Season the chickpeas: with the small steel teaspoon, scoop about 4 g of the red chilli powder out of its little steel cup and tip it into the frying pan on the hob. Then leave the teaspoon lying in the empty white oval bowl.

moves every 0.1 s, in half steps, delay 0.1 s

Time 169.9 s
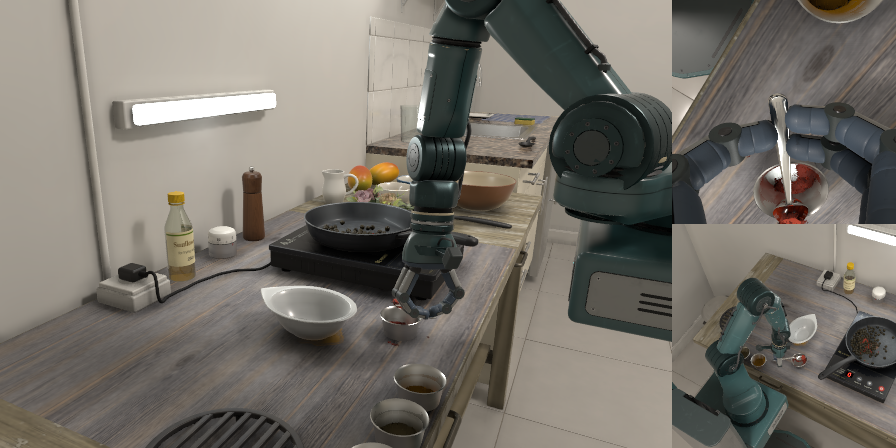C517 R534588422498598482403494477003t500490608i510507608m490507610e546477421

hold
R502498501502500501500
R503488505512500502500e510492476
R501478511524498503500e518480455
R498466527524494503500e522474463
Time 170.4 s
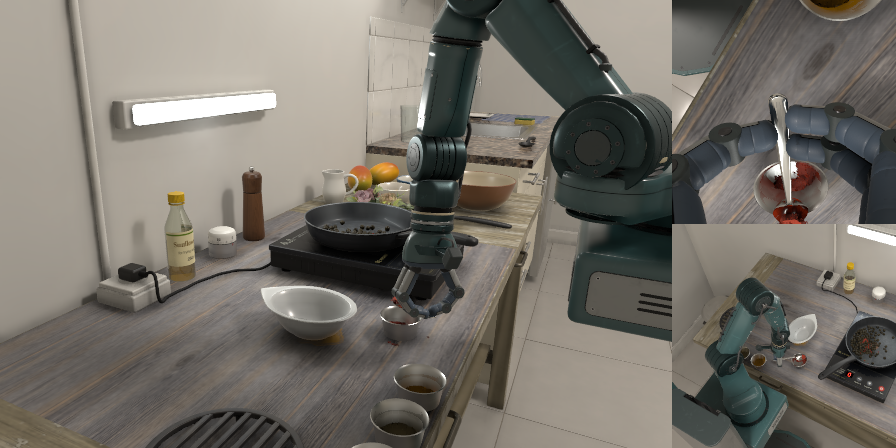C517 R534587422498599485403494477003t500490608i510507608m490507610e547476419

R497458545518492503500e529476475
R498454568510488503500e531484495
R499454584506482502500e527486508
R500456596504476501500e513488531
R504458604500470500500e507494546
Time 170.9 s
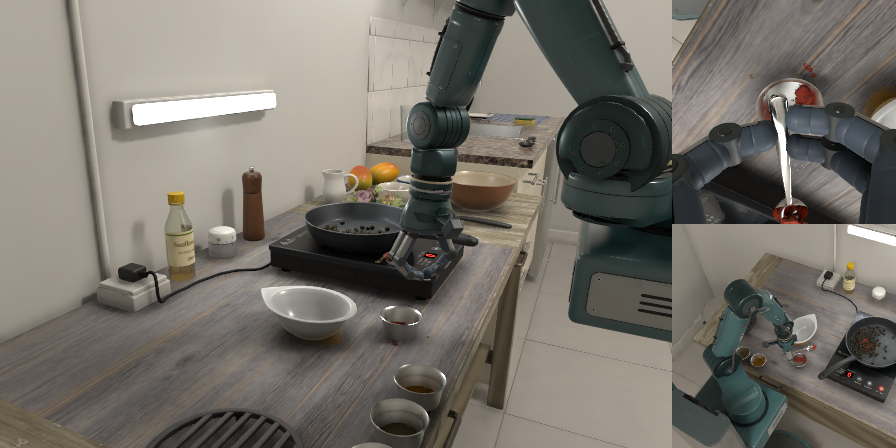C517 R533576436495600499406495467003t500490608i510507608m490507610e554470414

R506466609498466499500
R506476609496464499500
R506482609495466494500i500498499m500496498
R505484606493466489500
R500482601488470484500
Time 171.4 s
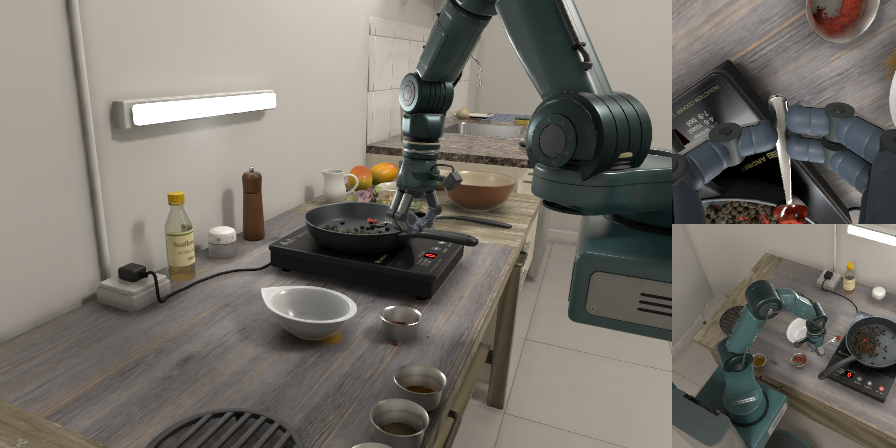C517 R534568464498600496420496440003t500490608i510507608m490507610e554472430

R495480591486474479500
R493476577487478473500
R489474562489482469500
R487476548490486465500
R487478542492488466500
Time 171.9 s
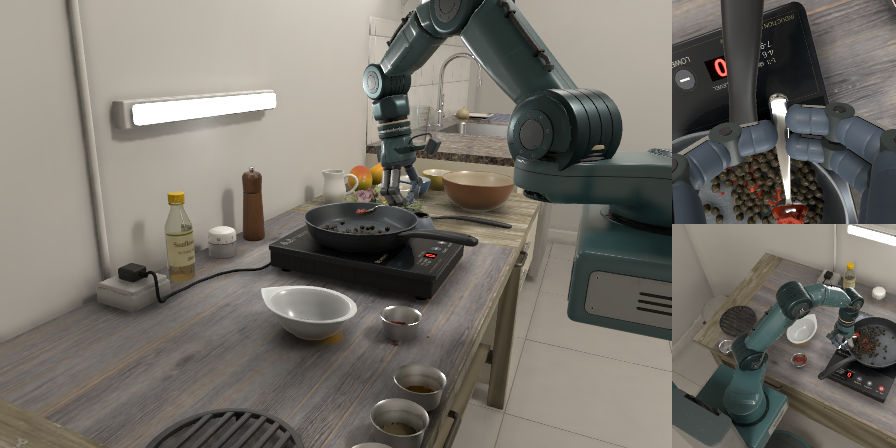C517 R533563485519597486435502424003t500490608i510507609m490507610e547481450

R486480538494488467500
R486482531496486465500
R486486525500482466500
R487488521504480468500
R488490519506478468500
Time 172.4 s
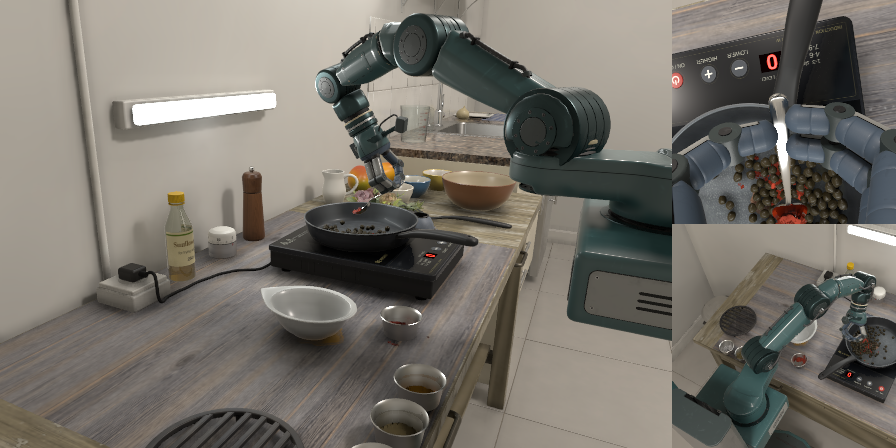C517 R529558495550585485448516416003t500490608i510507609m490507610e536496461

R488492517505476470500
R491494516507476471500
R491494514506474473500
R493494510506472473500
R493494508508472475500
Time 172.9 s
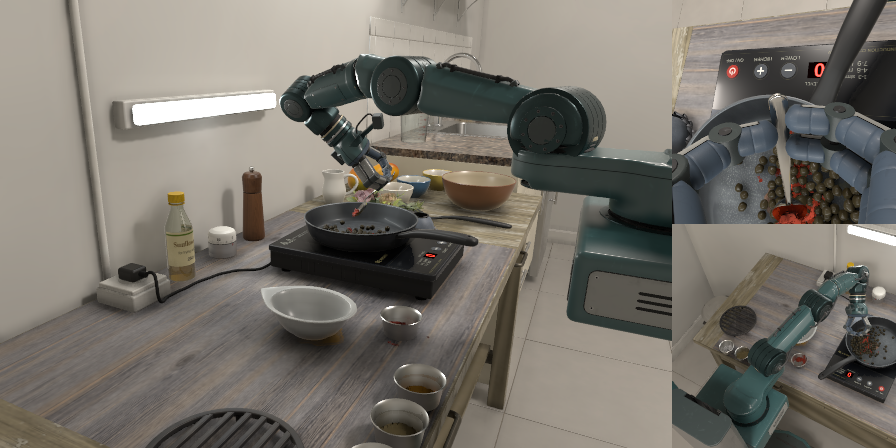C517 R526555501575566504476532408003t500490608i510507609m490507610e528510463

R495494509507470477500
R496494507507470477500
R496494507507468477500e482492469
R494494506508468480500e486482464
R494494505508468481500
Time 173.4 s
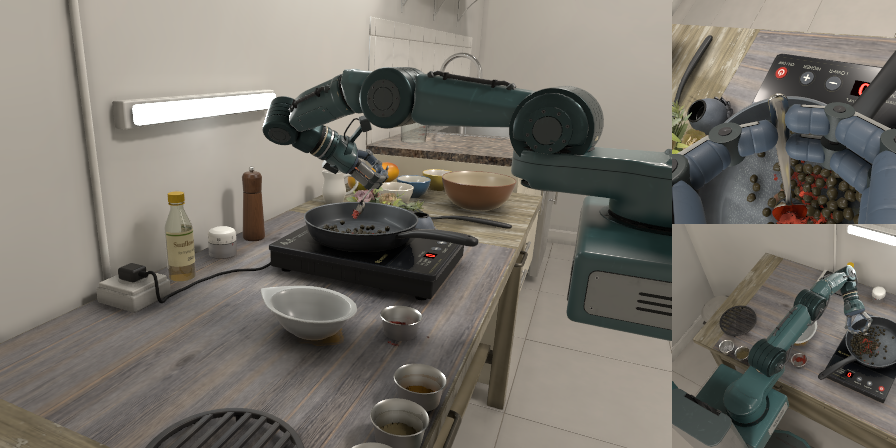C517 R524554504583547529510540409003t500490608i510507609m490507610e524513457

R496496505508466481500
R498498506508466481500
R498496506507468485500
R499496502505480491500
hold
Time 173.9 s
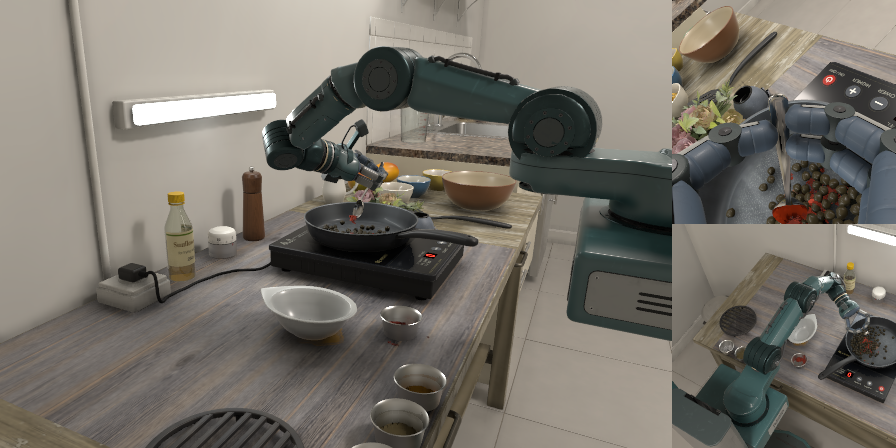C517 R522552506577530557543542420003t500490608i510507609m490507610e521505450

R504500501
hold
hold
hold
hold
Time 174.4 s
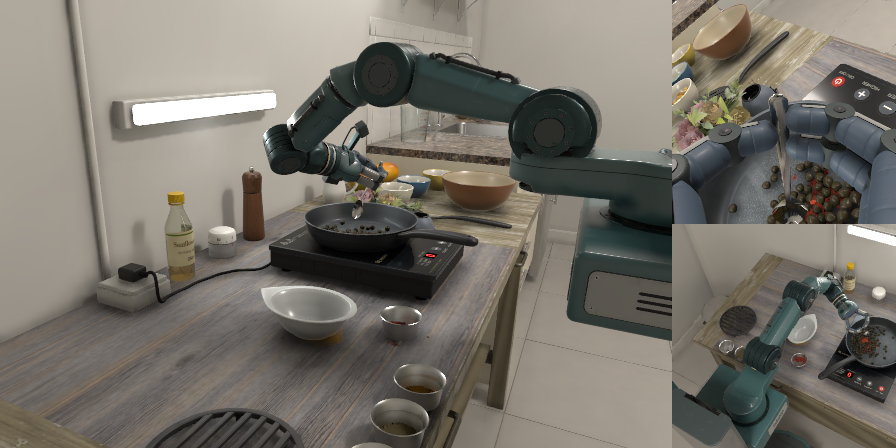C517 R522552506576528559546542422003t500490608i510507609m490507610e521505449

R504498501
hold
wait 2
R512492489495512509500
R517484478493522517500
R519482472490528520500
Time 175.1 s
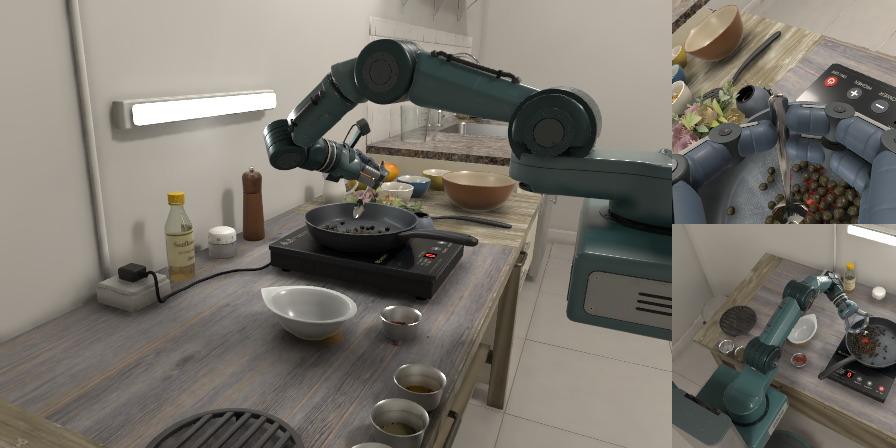C517 R523551504578532554540542418003t500490608i510507609m490507610e522504449

R520484470489528522500
R523486467487528521500
R526490462485526521500
R529494454483524520500
R529498448483524522500
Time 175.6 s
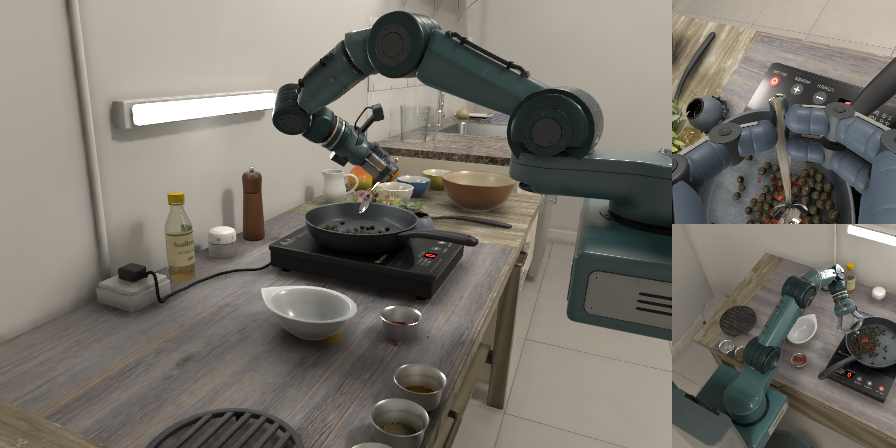C517 R528549495580552530511537408003t500490608i510507609m490507610e526495450

R532500439479522521500
R536500430477520520500
R539502422475516520500
R540506418475512520500
R541516421474504517500
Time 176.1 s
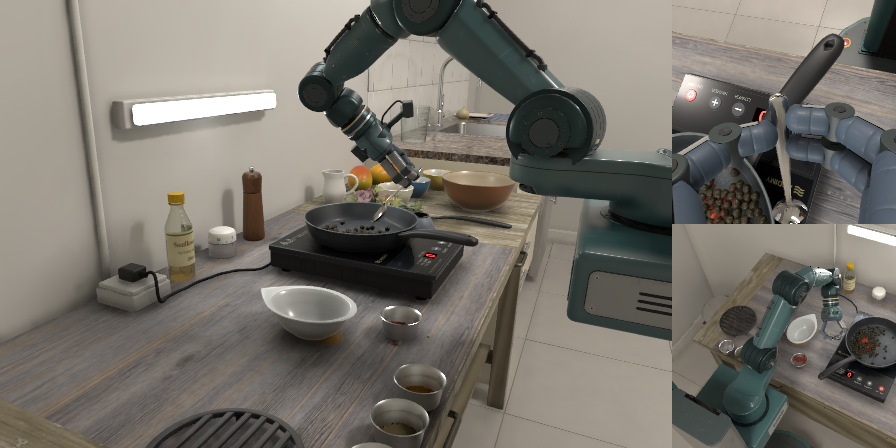C517 R536549476572570505489518402003t500490608i510507609m490507610e535481445

R537528428474498515500
R532542437477494512500
R530552444482492509500
R527560452489494507500
R523562459496498507500
